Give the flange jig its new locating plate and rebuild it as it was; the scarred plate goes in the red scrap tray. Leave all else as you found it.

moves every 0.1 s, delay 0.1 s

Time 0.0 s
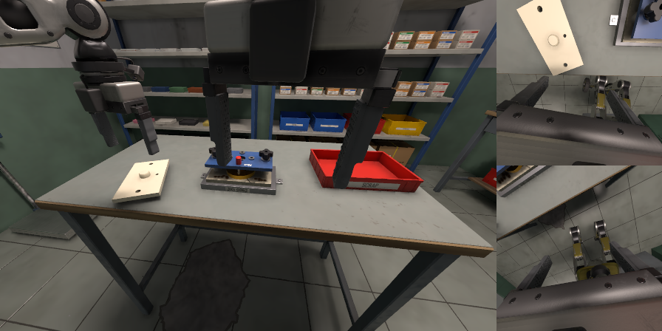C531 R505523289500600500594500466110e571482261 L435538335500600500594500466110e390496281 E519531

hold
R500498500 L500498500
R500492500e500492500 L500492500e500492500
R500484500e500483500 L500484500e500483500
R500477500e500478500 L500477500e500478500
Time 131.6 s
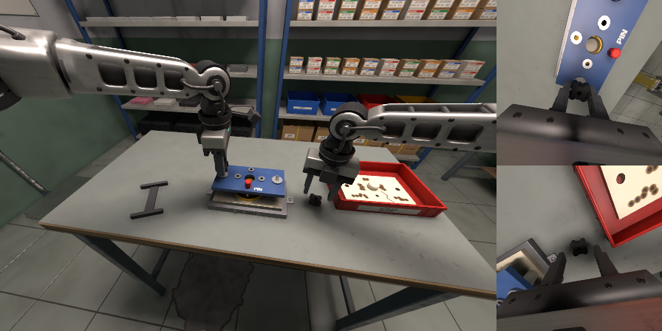C540 R546590327500600500592500460052e604522285 L480575337500600500497500400032e419507302 E501540

L500507500
hold
L500501500
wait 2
L500501500500524500500
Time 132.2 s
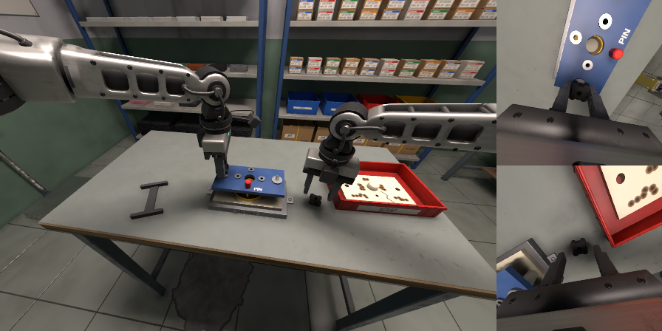C540 R546590327500600500592500460052e604522285 L480577337500600500497500400032e419508302 E501540

L500501500500549500500
L500501500500559500500
L500501500500559500500e498506501
L500501500500559500500
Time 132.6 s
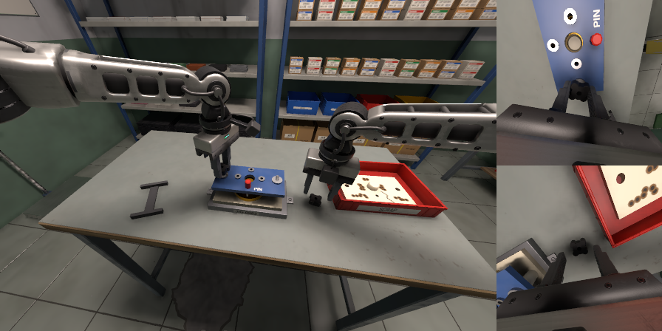C540 R546590327500600500592500460052e604522285 L480577337500600500443500418032e418511303 E501540

L500501501500560500500
R500500500 L500501501500559500500
L500501501500559500500
L500501501500559500500
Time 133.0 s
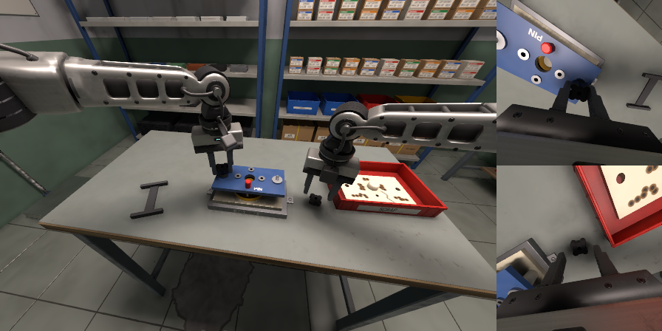C540 R546590327500600500592500460052e604522285 L480577337500600500400500493032e417514303 E501540

L500501501500559500500e500504501
L500501501500559500500
L500501501500559500500
L501501501500559501500
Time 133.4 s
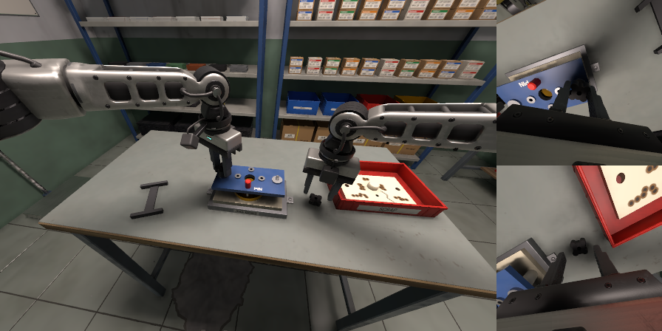C540 R546590327500600500592500460052e604522285 L480577337500600500432500573032e417516304 E501540

L501501501500559500500
L501501500500559500500
L501501500501560500500e501502501
L501501500500560500500
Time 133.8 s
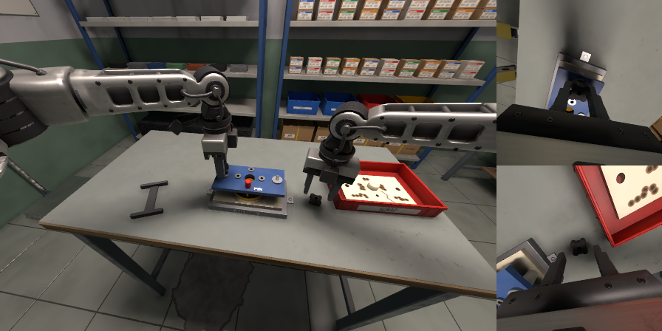C540 R546590327500600500592500460052e604522285 L480577337500600500513500599032e416519304 E501540

L501501500500559500500
L501501500501559500500
L501501500500559500500
L500501500500559500500
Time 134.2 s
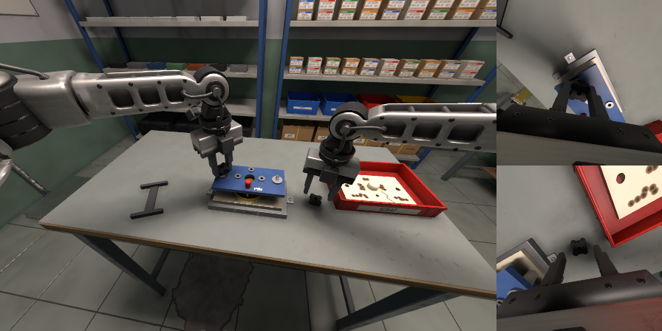C540 R547590327500600500592500460052e604522285 L480577337500600500586500552032e416521304 E501540

L500501500501559500500
L500501500500559500500e500500500
L500501500500555500500
L500501500501534500500
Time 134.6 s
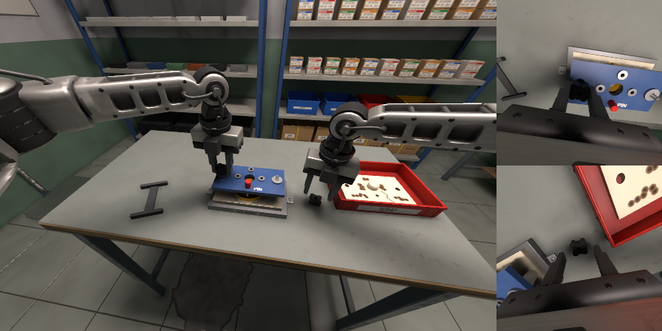C540 R546590327500600500592500460052e604522285 L480577337500600500594500466032e416522304 E501540

L500501500500512500500
hold
hold
L500501500500500500521
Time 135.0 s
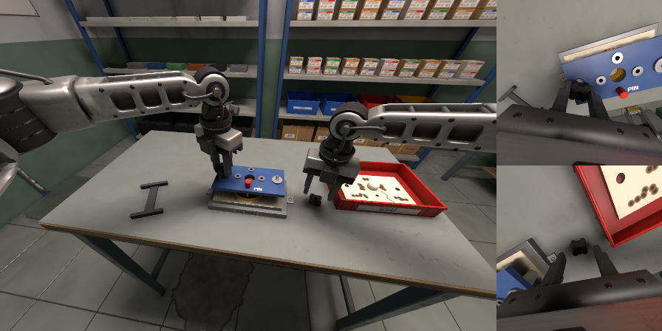C540 R546590327500600500592500460052e604522285 L480577337500600500579500439032e416522305 E501540

hold
hold
hold
L500500500500496500500
